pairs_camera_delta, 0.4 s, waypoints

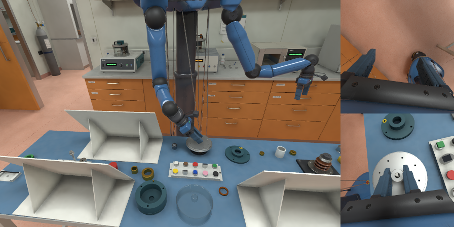R 150 128 897, 68 68 28, -16 51 -85, 28. L 858 -118 1149, 10 88 47, -81 34 -47, 94. Base. Camera 647, -3 -86 -51

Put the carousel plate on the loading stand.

R: position x=+0 y=-14 z=-7 rotation rx=-0.3 ry=-0.7 rz=-0.3 grip=+16 | L: position x=-37 y=+39 z=-46 rotation rx=+0.9 ry=+5.3 rz=+3.1 grip=-24 | base forward=+0 left=+0 turn_left=+0.0
